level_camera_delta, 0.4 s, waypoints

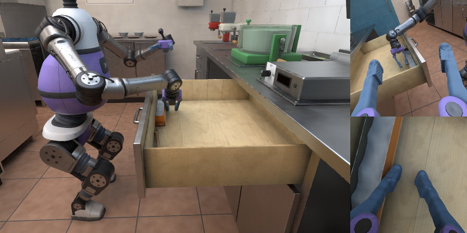R -17 401 1013, -2 81 59, 100 -1 3, 26. L -79 155 1324, -16 10 -98, -98 7 17, 100. Camera 428, 0 41 91, 100 0 0

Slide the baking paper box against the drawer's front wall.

R499494500500500500501 L500500500
